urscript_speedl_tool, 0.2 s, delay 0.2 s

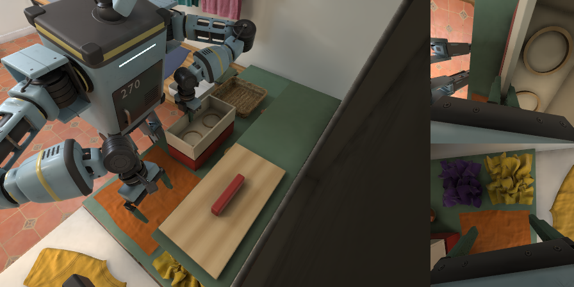R -167 612 273, 27 95 -14, -46 0 -89, 110. L -110 693 712, -1 100 -1, 81 0 -59, 8. Base. Camera 817, 1 78 63, 100 -1 0

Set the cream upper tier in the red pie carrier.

speedl(in_tool([0.000, 0.000, 0.000, 0.00, 0.00, 0.00]), a=5) # right
rq_move(0) # right
speedl(in_tool([-0.005, -0.002, 0.012, 0.00, 0.00, 0.00]), a=5) # left
rq_move(255) # left
set_base([0.000, 0.000, 0.00])
